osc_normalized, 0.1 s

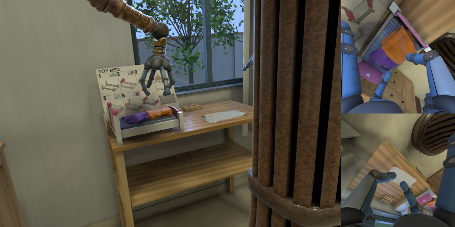R 527 -384 990, 1 17 -98, 3 98 17, 22, tips 0 -21 179, 146 0 157, 0 21 179, -144 0 159. L 612 177 956, 0 16 -99, 1 -99 -16, 65, tips 0 42 179, 143 0 160, 0 -42 179, -146 0 157. Base. Camera -446 514 1144, 90 -34 -26, -37 -92 -8

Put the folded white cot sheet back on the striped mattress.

[0.000, 0.000, 0.000, 0.000, 0.000, 0.000, 0.78, 0.000, 0.000, 0.000, 0.000, 0.000, 0.000, 0.000, 0.000, 0.000, 0.000, 0.000, 0.000, 0.002, -0.117, -0.004, -0.015, 0.000, 0.008, 0.34, 0.000, 0.000, 0.000, 0.005, 0.000, -0.006, 0.000, 0.000, 0.000, 0.000, 0.000, 0.000, 0.000, 0.000, 0.000]
